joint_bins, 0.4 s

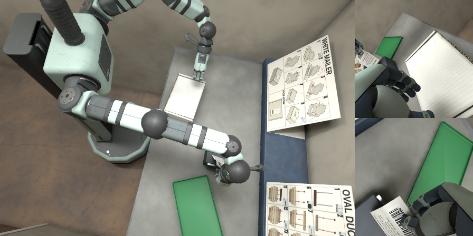R joints 111 22 7 28 55 -76 32, 598 -427 989, 17 61 -77, -18 -75 -64, 0, tips 13 35 104, 17 44 104, 3 42 105, -11 39 102. L joints 127 -6 -1 74 -56 -40 -55, 519 27 967, 1 3 -100, 19 98 3, 33, tips 13 -17 105, 17 -62 105, 4 -63 106, -11 -63 102. Torso joints 705. Base. Camera 371 -523 1744, 6 38 -92, 100 -3 5

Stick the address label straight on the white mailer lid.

129 128 127 128 127 127 129 0 127 127 129 128 128 128 128 128 128 128 128 128 128 128 128 129 128 128 128 106 128 128 128 128 128 128 128 128 128 128 128 128 128 128 128 128
